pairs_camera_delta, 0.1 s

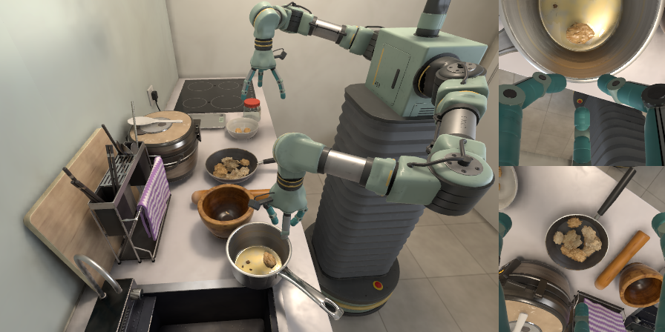R 48 -277 955, 0 79 61, 7 61 -79, 142, tips 0 -82 147, 71 41 147, -71 41 147. L 93 157 684, 0 79 61, -80 -36 47, 37, tips 0 27 147, 23 -13 147, -23 -13 146. Camera 689, 0 -79 -61

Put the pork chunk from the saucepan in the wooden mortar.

R: position x=+0 y=+0 z=+0 | L: position x=-2 y=+0 z=-1 grip=+1 thumb thumb_x=+0 thumb_y=+0 thumb_z=+0 index index_x=+0 index_y=+0 index_z=+0 middle middle_x=+0 middle_y=+0 middle_z=+0
